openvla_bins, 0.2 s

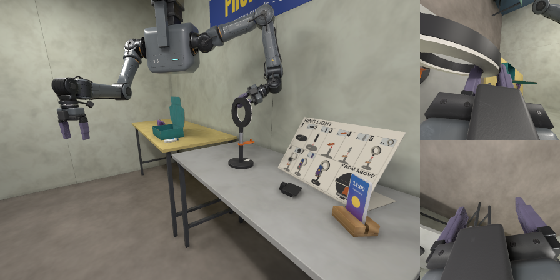R -580 -16 826, 3 97 25, -97 -4 25, 94. L 157 -205 1050, -88 40 24, -31 -88 37, 31. Base. Camera 417, -3 -97 -25

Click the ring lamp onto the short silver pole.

128 128 128 128 128 128 255 128 132 129 128 128 128 0 128 128 128
